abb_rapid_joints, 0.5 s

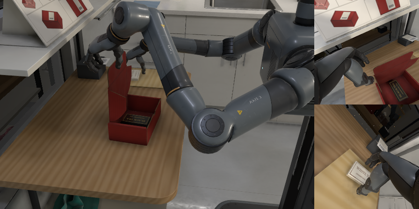R joints 23 47 -13 86 37 -64 11, 658 -432 817, 1 -13 -99, 100 3 1, 78, tips 16 -1 124, 28 94 125, 6 94 125, -17 94 121. L joints 56 42 -25 106 57 -88 53, 633 88 1081, -4 -34 -94, -99 11 0, 43, tips 17 -17 123, 26 -77 125, 6 -77 124, -15 -77 121. Torso joints 587. Base. Camera 371 998 1487, 10 -85 -51, -99 -12 1
T_ROB_R: MoveAbsJ [23.0,47.2,-13.1,85.8,36.7,-63.5,10.7], vmax, fine, tool0;
T_ROB_R: g_MoveTo 78.4;
T_ROB_R: Set_thumb [16.2,-1.0,123.6];
T_ROB_R: Set_index [27.9,93.8,124.5];
T_ROB_R: Set_middle [5.6,94.0,124.8];
T_ROB_R: Set_ring [-16.8,93.9,120.7];
T_ROB_L: MoveAbsJ [55.6,42.3,-24.8,106.3,57.3,-88.1,53.0], vmax, fine, tool0;
T_ROB_L: g_MoveTo 43.2;
T_ROB_L: Set_thumb [17.0,-16.9,123.5];
T_ROB_L: Set_index [26.2,-76.6,124.9];
T_ROB_L: Set_middle [5.6,-76.5,124.2];
T_ROB_L: Set_ring [-15.3,-76.8,120.8];
Set_torso [586.6];
Set_base [0.0,0.0,0.0];

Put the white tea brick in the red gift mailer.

T_ROB_R: MoveAbsJ [22.6,46.6,-13.6,84.8,36.0,-62.1,10.5], vmax, fine, tool0;
T_ROB_R: g_MoveTo 74.6;
T_ROB_R: Set_thumb [17.2,1.0,123.6];
T_ROB_R: Set_index [27.9,89.8,124.5];
T_ROB_R: Set_middle [5.6,91.0,124.8];
T_ROB_R: Set_ring [-16.8,89.9,120.7];
T_ROB_L: g_MoveTo 43.4;
T_ROB_L: Set_thumb [17.0,-16.4,123.0];
T_ROB_L: Set_index [25.8,-76.8,125.0];
T_ROB_L: Set_ring [-15.7,-77.5,120.7];
